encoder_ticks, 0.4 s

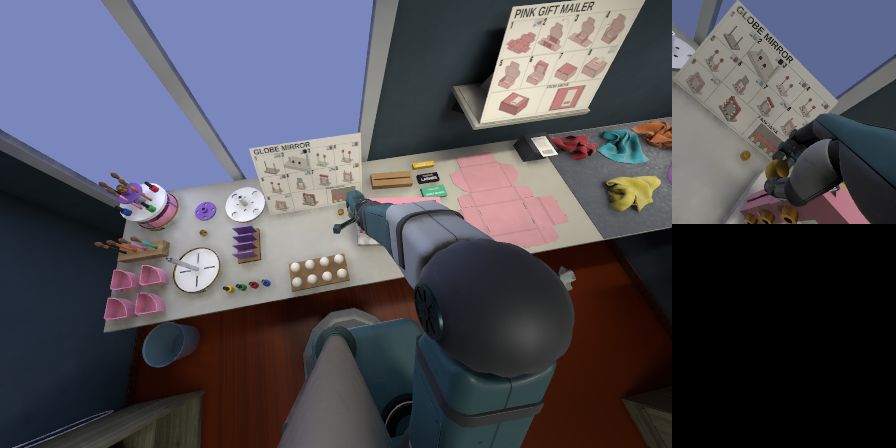R joints -88 34 116 -8 0, 61 546 230, 0 0 -100, 3 100 0, 20, tips 15 29 124, 23 64 125, 6 63 125. Torso joints 766. Base. Head 80 67. Camera -50 231 913, 7 38 -92, 99 -17 0
1044,2440,3366,1962,2047,20,15,29,124,23,64,125,6,63,125,766,0,0,2048,2960,2810

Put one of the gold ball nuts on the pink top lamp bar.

1084,2328,3339,2106,2044,5,16,41,121,23,59,124,6,56,123,766,0,0,2048,2959,2810
